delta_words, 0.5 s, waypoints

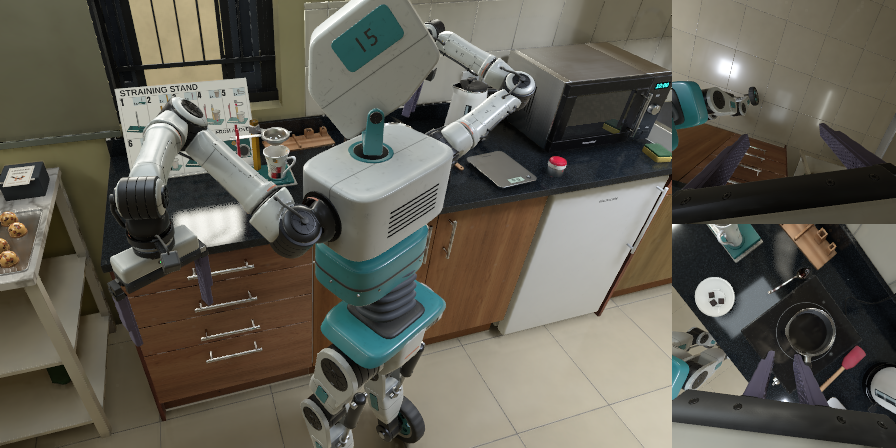R 260 688 1490, -13 99 7, 47 0 88, 35. L -271 678 586, 0 100 0, -72 0 -70, 128. Base. Camera 1850, 2 62 79, 100 -3 0

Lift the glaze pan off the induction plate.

R left 2 down 1 away 1 ccw 1 L right 1 near 1 tipaway 0 B496500474
